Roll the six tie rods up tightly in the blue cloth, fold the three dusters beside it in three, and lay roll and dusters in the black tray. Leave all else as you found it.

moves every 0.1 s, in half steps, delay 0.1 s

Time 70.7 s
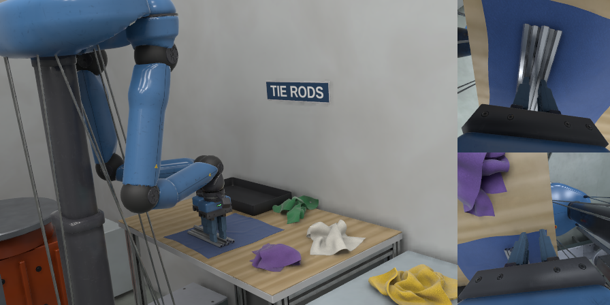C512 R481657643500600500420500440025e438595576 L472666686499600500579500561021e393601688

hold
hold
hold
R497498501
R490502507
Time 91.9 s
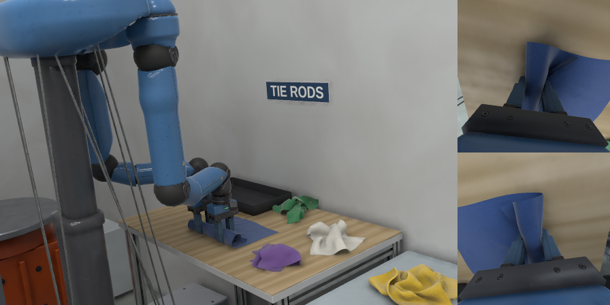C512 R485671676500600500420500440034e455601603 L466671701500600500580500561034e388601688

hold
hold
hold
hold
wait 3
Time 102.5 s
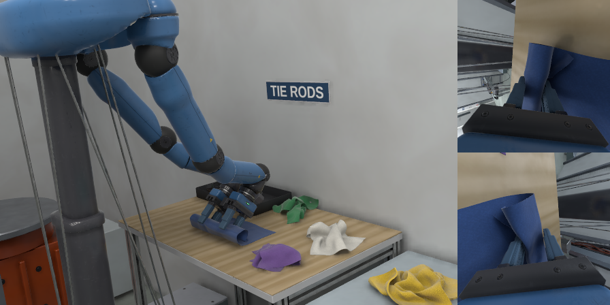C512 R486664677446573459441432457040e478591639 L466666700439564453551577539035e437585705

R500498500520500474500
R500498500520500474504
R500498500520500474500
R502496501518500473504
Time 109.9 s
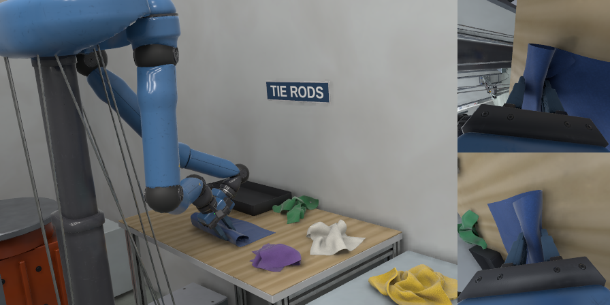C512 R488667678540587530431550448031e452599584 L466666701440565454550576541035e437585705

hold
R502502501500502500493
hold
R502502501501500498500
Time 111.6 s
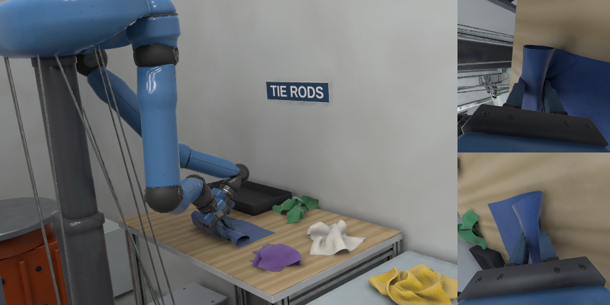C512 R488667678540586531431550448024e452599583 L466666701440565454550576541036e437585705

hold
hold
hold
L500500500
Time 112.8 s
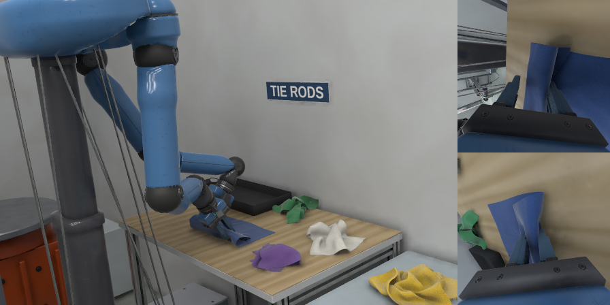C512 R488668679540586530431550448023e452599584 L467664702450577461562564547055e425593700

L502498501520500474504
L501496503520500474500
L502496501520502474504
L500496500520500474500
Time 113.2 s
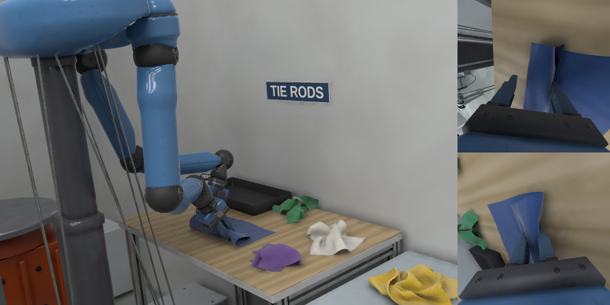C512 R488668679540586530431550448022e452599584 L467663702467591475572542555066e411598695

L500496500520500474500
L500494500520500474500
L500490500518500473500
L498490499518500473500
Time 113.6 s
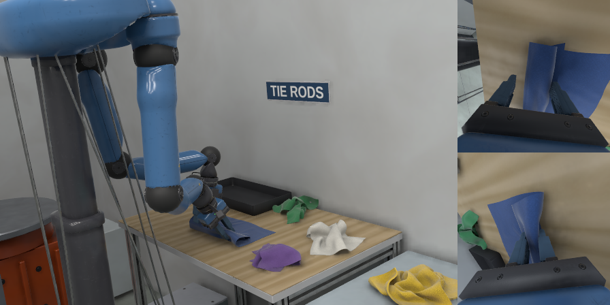C512 R488668679540586530431550448022e452599584 L468662702486599490579517560070e398601690

L498492499520500474497
L497492497520500474500
L495492496520500474493
L495494496520500474500
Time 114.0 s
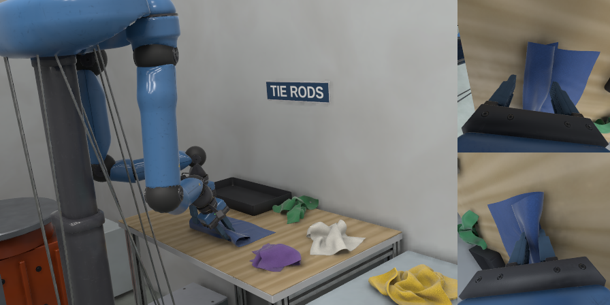C512 R488668679540586530431550448022e452599584 L467660702507600506579491560070e384601687

L495496498520500474493
L495498498520500474500
L495498496520500474494
L495498496520500474500
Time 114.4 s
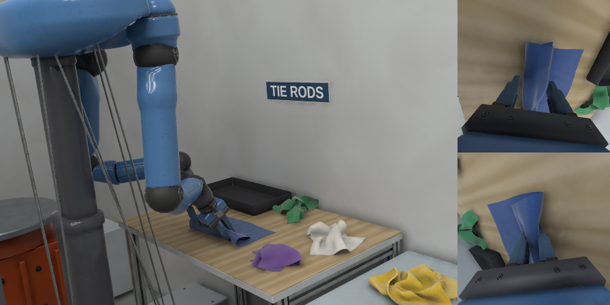C512 R488668679540586530431550448022e452599584 L466659701526594521575467557056e371599688

L495500496516502479500
hold
L500500500501500498500
hold
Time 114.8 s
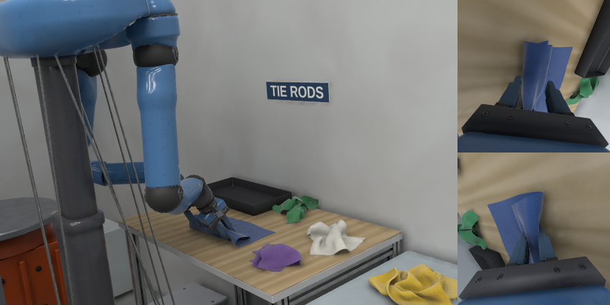C512 R488668679540586530431550448022e452599584 L465659700539587531570450552050e364597691

hold
L490498513490500502505
L479494528481500504512
L473490536475500507500
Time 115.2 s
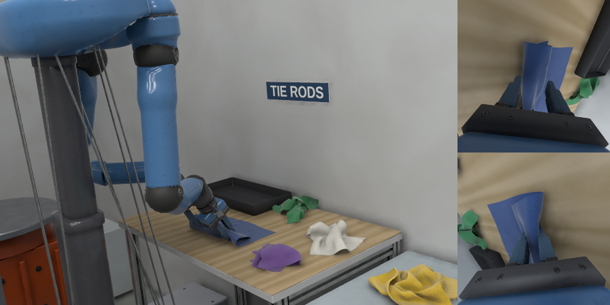C512 R488668679540586530431550448022e452599584 L465659701538588529570452553050e363597690

L470490539473502508519
L472494542471502507500
L475498541469502506506
L480504539470504504500
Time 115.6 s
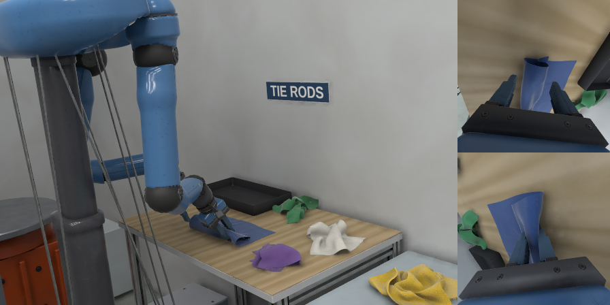C512 R488668679540586530431550448022e452599584 L458657710534594509572468561069e363597679

L485510535471504502505
L488514532471506500500
L490516533470508498506
L492520534470506498500
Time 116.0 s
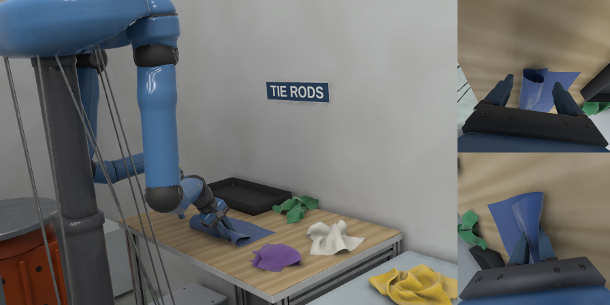C512 R488668679540586530431550448022e452599584 L454659718533593485575484564080e374599675

L492520532470506500504
L493518530472506499500
L493516525478506499500
L495508515488504501500
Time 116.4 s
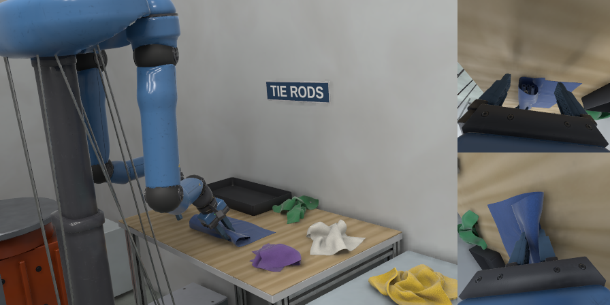C512 R488668679540586530431550448022e452599584 L453663725534586462578497563090e385601683

L498502504496500500500
hold
hold
hold
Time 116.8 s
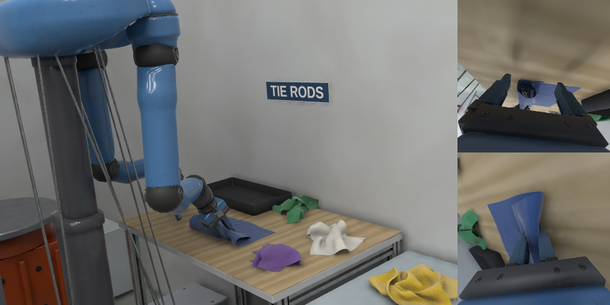C512 R488668679540586530431550448022e452599584 L452664727534584457579500562090e388601687

hold
R500500500502500501510
R500498500502500501504
R500498500500500500508
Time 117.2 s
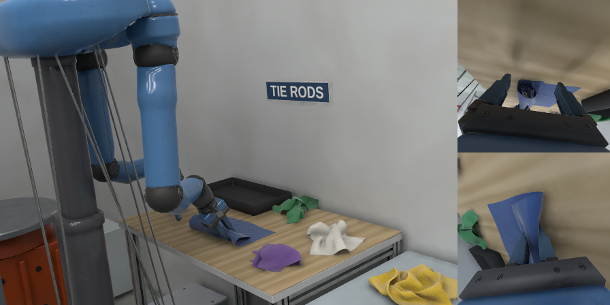C512 R488668679540586531431551448022e452599584 L452665727533584457579500562090e388601687

R500500500 L500498500
hold
hold
hold
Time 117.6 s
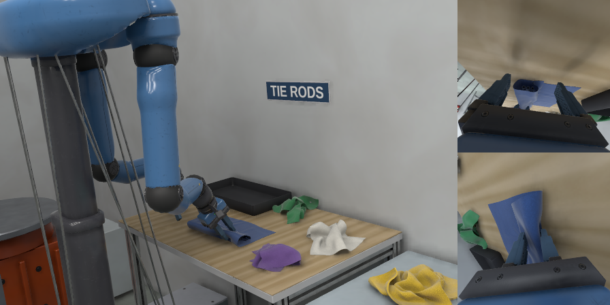C512 R488668679540586531431551448030e452599584 L452664727533584457579500562090e388601687

L500500500
R500498500499500502507 L500500500502500501492
R496494498 L508494501505500504500
R495488496499500502505 L518486504508500506484
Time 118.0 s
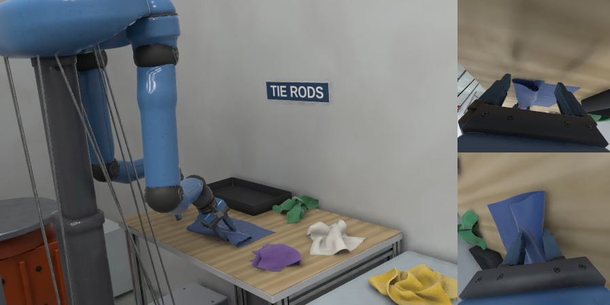C512 R488668679540586530431550448037e452599584 L452664727533584457579500562090e388601687

R494486495498500504500 L525482507512500508500
R494484495498500505500 L525482507513500510483
R494486495496500505500 L525482507513500510500
R495486496495500506503 L525482507513500510492
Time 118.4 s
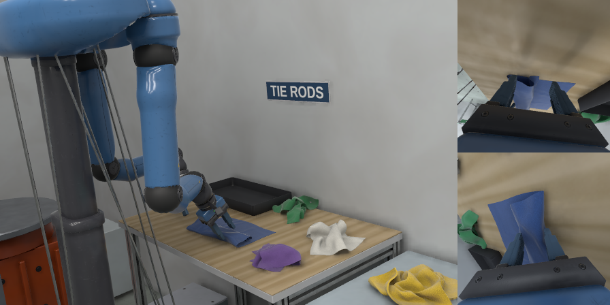C512 R487665677537588529429547447042e452599583 L457661728528589465579500562066e389601688

R495484498495500506500 L525482507513500510500
R495484498495500506500 L527484508513500510492
R494484495494500508500 L528488506513500510500
R495484496494500508504 L529490504513500510495
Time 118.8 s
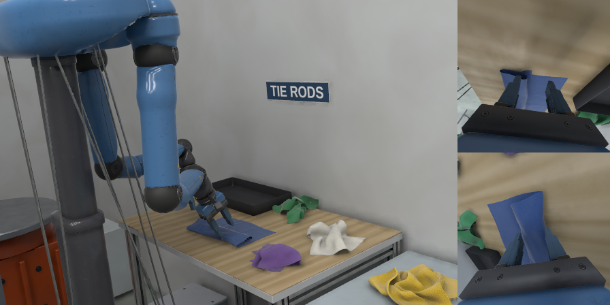C512 R486662677534590526428543446045e452599583 L462658729521594473579500562052e392601691

R497484497495500506500 L531492503512500508500
R499484497495500506497 L532494501510502507495
R509486504492502508500 L530496500508502506500
R526488511491500509490 L531500499508500506495
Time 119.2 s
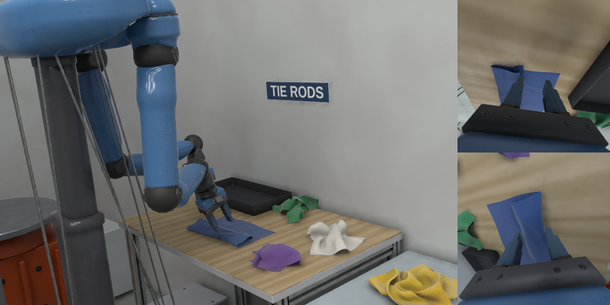C512 R485658676528594522425535444049e451599585 L470656730513598483579500561040e397601694

R541488521489500515500 L531502499508500506500
R554486526486500518493 L531504499508500508496
R565488531485500519500 L531506499508500508500
R570496535486500518494 L532506497508500506495
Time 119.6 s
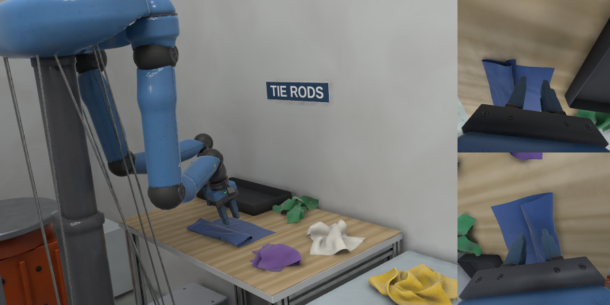C512 R493655680518597514422523442033e453601598 L476656730508599489579500561031e403600696

R571504536486500516500 L532506497510502507500
R570510535490500513495 L529508498510502507496
R560518533491500511500 L528512497508500506500
R548524526491500509500 L525516498508500506500
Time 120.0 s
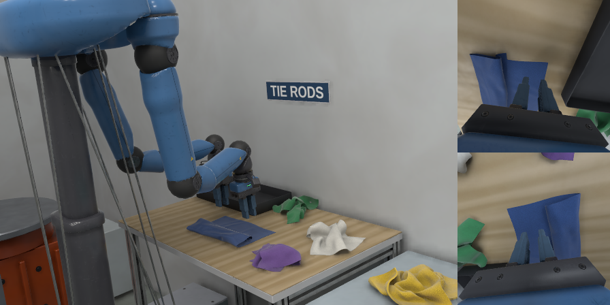C512 R509656688505600504420507440022e464600617 L483658729503600496580500560022e409598698

R532528516496500505500 L521522498
R519530511 L516526498502500501500
R508530506 L508528497
R503530503 L505528498
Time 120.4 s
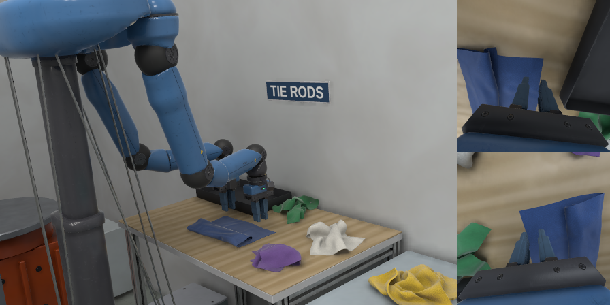C512 R517663692500600500420500440022e472596627 L488663729499600500580501560022e415597699

R502520501 L501518498
L500506500
hold
hold
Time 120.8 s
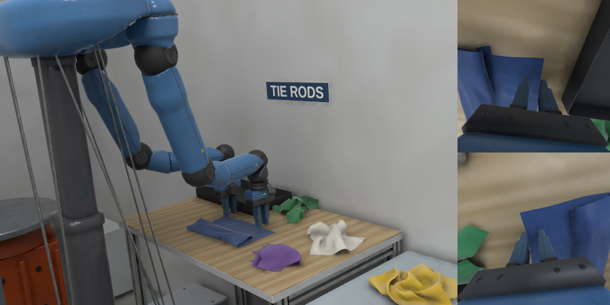C512 R518667693501600500420500440022e472596628 L489667729500600500580500560022e416596699

R499508502 L498508499
R499518502 L498516499
R501518503 L498518499
R501516503 L500516500
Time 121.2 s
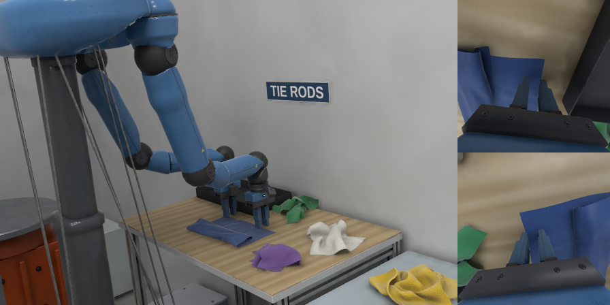C512 R517669693501600500420500440022e472596628 L489669729500600500580500560022e416596699

R500514500 L500514500
R500510500 L500510500
R500504500
R498504499500500500497 L501504498500500500496
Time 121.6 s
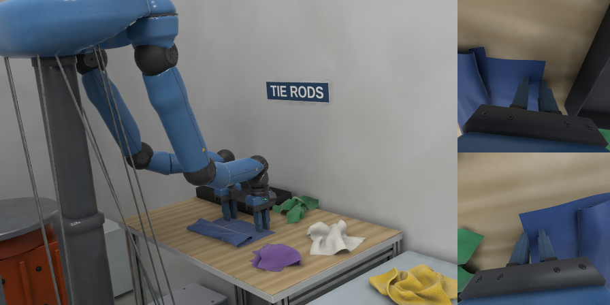C512 R518672693501600500420501440022e473595629 L489672729500600500580500560022e417596699

L499504497
R497502497499500502493 L496504498500500500492
L496504498
R497504497500500500497 L496504498500500500497
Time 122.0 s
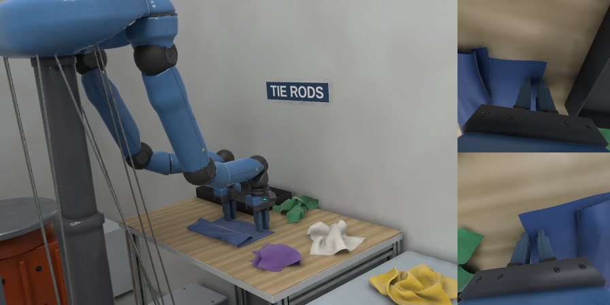C512 R517672693500600500420500440014e473595629 L489672729500600500580500560015e416596699

L495504498
R495502496500500500497 L495504498499500502497
R495502496 L495504496
R495502498500500500497 L497504497500500500497
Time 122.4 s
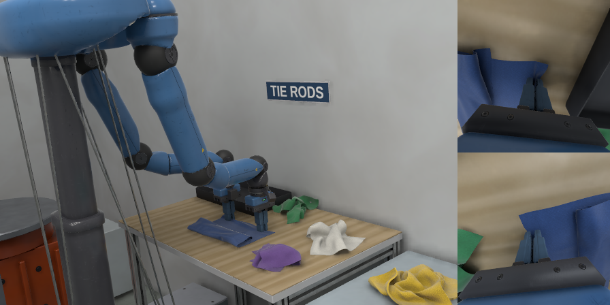C512 R517672693501600500420501440008e472596628 L488672728500600500580500560007e416596699

L495504498
R497504497 L495504498
R497504497 L495504498
R495502496
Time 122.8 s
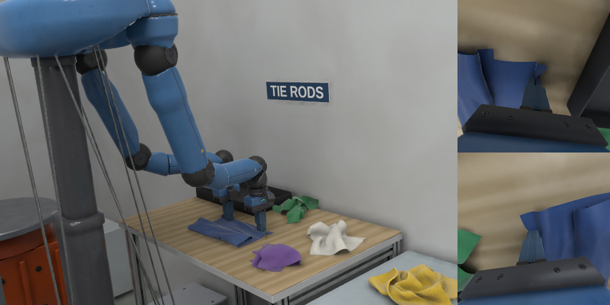C512 R516672692501600501420501440000e472596627 L488672728500600500580500560002e415597699

L496504498
hold
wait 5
R498498499
R498492499499500502515
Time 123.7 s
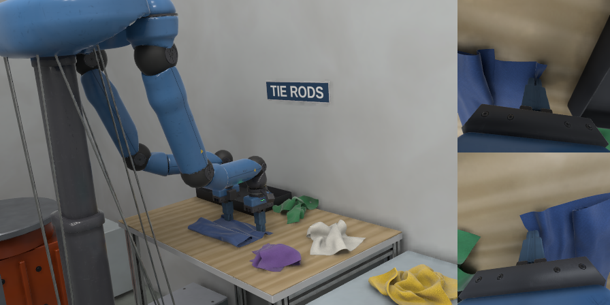C512 R516672692501600501420501440000e472596627 L487672728500600501580500560002e415597698

R502486501
R503486503500500500530
R503490503
hold
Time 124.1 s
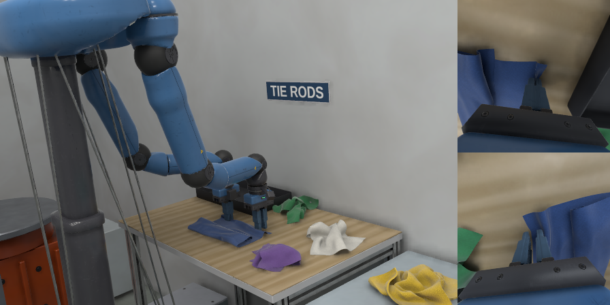C512 R516670692500600500420500440015e472596627 L487672728500600500580500560002e415597698

hold
hold
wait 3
R506504505
R510510507
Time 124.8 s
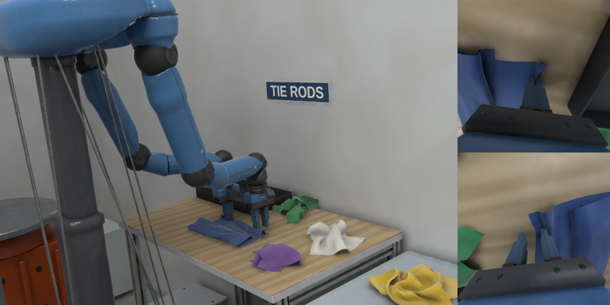C512 R516669692500600500420500440030e472596627 L487672728500600501580500560002e415597698

R508514506
R505514504
R508508506
R513502510
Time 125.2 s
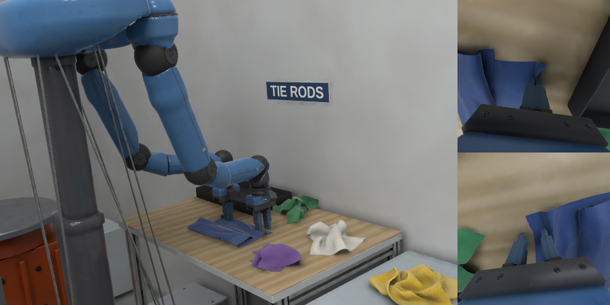C512 R518672694500600500420500440030e474595629 L487672728500600500580500560002e415597698

R517502512
R517502512
R517500512
R513498510
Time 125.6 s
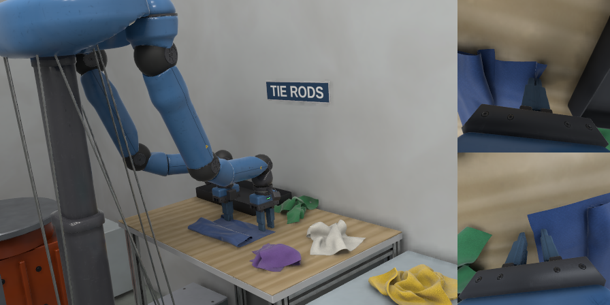C512 R521672696500600500420500440030e476594633 L487672728500600500580500560002e415597698

R503492503
R494486495
R482490487
R475496482500500500497
